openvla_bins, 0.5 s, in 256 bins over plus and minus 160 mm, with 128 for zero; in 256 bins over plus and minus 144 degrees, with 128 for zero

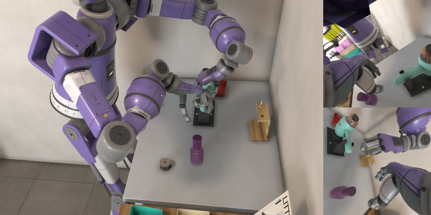R 126 23 1247, 32 92 25, 86 -39 32, 64, tips 15 7 124, 24 86 125, 6 86 125, -10 40 66. L 173 -50 1370, 5 76 65, 100 2 -10, 27, tips 15 -26 125, 24 -68 125, 6 -68 125, -10 -41 66. Base. Camera 1075, -5 -76 -65

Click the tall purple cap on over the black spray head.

128 125 125 128 127 128 170 128 128 128 128 128 128 128 128 128 128 128 128 128 128 128 128 128 128 72 128 128 128 128 128 128 128 128 128 128 128 128 128 128 128
